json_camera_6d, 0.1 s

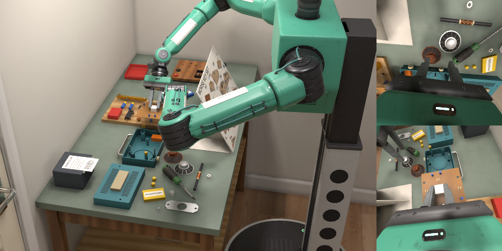R -137 -80 2136, -14 97 -19, -98 -11 17, 23. L -44 62 1982, -1 83 55, -29 53 -80, 48. Base. Camera 1245, 0 -83 -55
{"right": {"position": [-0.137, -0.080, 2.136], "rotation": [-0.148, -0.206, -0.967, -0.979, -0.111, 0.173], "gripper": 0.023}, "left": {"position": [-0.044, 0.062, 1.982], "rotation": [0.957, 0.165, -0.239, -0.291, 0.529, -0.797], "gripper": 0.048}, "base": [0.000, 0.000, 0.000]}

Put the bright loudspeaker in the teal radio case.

{"right": {"position": [-0.137, -0.080, 2.135], "rotation": [-0.148, -0.203, -0.968, -0.979, -0.111, 0.173], "gripper": 0.000}, "left": {"position": [-0.024, 0.093, 1.952], "rotation": [0.975, 0.120, -0.188, -0.223, 0.540, -0.811], "gripper": 0.048}, "base": [0.000, 0.000, 0.000]}
